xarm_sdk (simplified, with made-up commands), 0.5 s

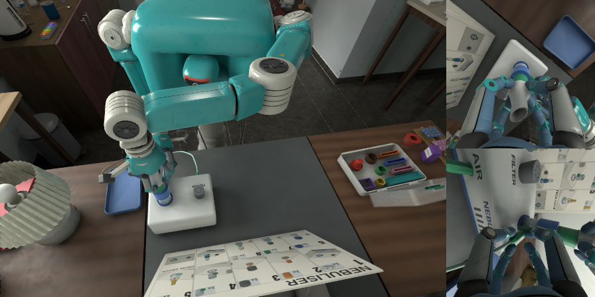R 421 -90 120, 81 20 -56, 55 -60 59, 25, tips 0 -21 123, 18 0 123, 0 18 123, -20 0 123. L 474 -77 203, 2 1 -100, 11 -99 -1, 24, tips 0 18 120, 20 0 121, 0 -19 121, -17 0 120. Base. Camera 738 112 696, -60 -4 -80, -8 100 0
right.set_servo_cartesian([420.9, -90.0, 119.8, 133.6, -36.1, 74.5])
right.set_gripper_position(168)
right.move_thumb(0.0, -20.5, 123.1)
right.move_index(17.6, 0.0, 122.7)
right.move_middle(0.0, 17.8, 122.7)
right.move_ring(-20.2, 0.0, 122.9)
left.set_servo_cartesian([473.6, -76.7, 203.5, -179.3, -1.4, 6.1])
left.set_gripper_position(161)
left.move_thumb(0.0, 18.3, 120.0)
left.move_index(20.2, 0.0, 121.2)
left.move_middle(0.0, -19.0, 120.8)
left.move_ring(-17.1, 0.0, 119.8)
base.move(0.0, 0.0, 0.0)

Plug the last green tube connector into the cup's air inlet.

right.set_servo_cartesian([418.6, -91.5, 118.5, 133.7, -36.1, 74.4])
right.set_gripper_position(199)
right.move_thumb(0.0, -22.0, 123.2)
right.move_index(20.8, 0.0, 123.5)
right.move_middle(0.0, 21.3, 123.5)
right.move_ring(-21.5, 0.0, 123.0)
left.set_servo_cartesian([472.9, -76.9, 188.4, -178.9, -0.8, 6.0])
left.set_gripper_position(61)
left.move_thumb(0.0, -7.2, 102.4)
left.move_index(-18.5, 0.0, 89.4)
left.move_middle(0.0, 19.6, 89.2)
left.move_ring(17.2, 0.0, 92.2)
base.move(0.2, 0.0, 0.0)
